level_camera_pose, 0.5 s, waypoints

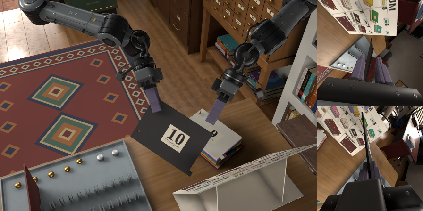R -18 749 685, 29 65 -70, -20 -68 -71, 9. L 145 752 640, -47 70 -54, -19 -68 -71, 27. Base. Camera 1081, -1 73 68, 100 2 0
R495687421529565430480432429009 L536688410453570446481432429027 B500500500

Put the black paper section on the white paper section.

R496687421530564429480432430000 L529699402454571446481433428027
